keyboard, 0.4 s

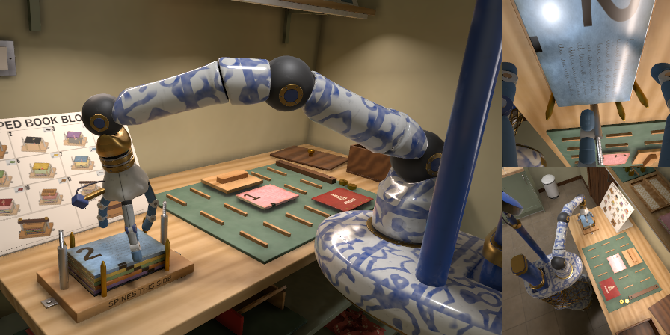R -199 405 801, 19 96 21, -20 -17 96, 112, tips 0 -91 143, 76 42 143, -12 9 148. Base. Camera 508, 2 31 95, 100 -8 0

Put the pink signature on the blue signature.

> d15 r70 w23 j6 thumb 0 2 0 index 0 1 1 middle -1 -1 -1
